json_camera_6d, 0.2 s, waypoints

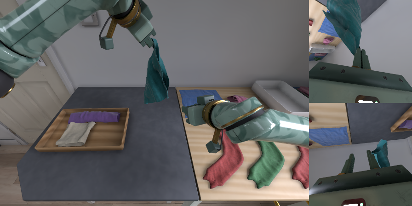R 127 18 436, -18 -7 98, -97 19 -17, 38. L -19 -197 403, 34 7 94, -58 -77 26, 2. Base. Head 0 42. Camera 501, 0 -74 -67
{"right": {"position": [0.127, 0.018, 0.436], "rotation": [0.174, 0.979, 0.101, -0.968, 0.189, -0.167], "gripper": 0.038}, "left": {"position": [-0.019, -0.197, 0.403], "rotation": [-0.742, 0.634, 0.221, -0.580, -0.771, 0.265], "gripper": 0.002}, "base": [0.000, 0.000, 0.000], "head": [-0.002, 0.733]}

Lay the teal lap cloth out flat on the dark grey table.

{"right": {"position": [0.095, 0.006, 0.434], "rotation": [0.119, 0.962, 0.247, -0.981, 0.152, -0.120], "gripper": 0.039}, "left": {"position": [-0.016, -0.202, 0.409], "rotation": [-0.729, 0.656, 0.195, -0.611, -0.752, 0.248], "gripper": 0.005}, "base": [0.000, -0.001, 0.000], "head": [-0.014, 0.741]}
